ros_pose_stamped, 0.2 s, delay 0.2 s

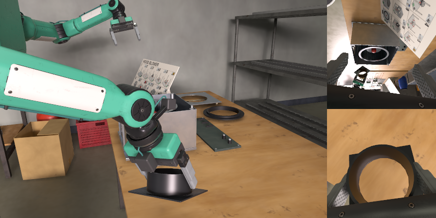R 526 -515 119, 40 14 -91, 68 -71 18, 99. L 575 335 384, 14 -59 -79, 99 1 16, 110. Base. Camera 385 -984 439, 26 92 -30, 96 -28 -3
right_pose: {position: {x: 0.5261, y: -0.5153, z: 0.1189}, orientation: {x: 0.900, y: 0.378, z: 0.215, w: 0.011}}
right_gripper: {position: 0.0995}
left_pose: {position: {x: 0.5747, y: 0.3351, z: 0.3841}, orientation: {x: 0.684, y: 0.655, z: -0.163, w: 0.276}}
left_gripper: {position: 0.1100}
base: {forward: 0.0000, left: 0.0000, turn_left: 0.000}

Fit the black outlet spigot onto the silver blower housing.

right_pose: {position: {x: 0.5122, y: -0.4606, z: 0.1383}, orientation: {x: 0.852, y: 0.505, z: 0.140, w: 0.008}}
right_gripper: {position: 0.0896}
left_pose: {position: {x: 0.5747, y: 0.3352, z: 0.3841}, orientation: {x: 0.684, y: 0.655, z: -0.163, w: 0.276}}
base: {forward: 0.0000, left: -0.0001, turn_left: 0.000}
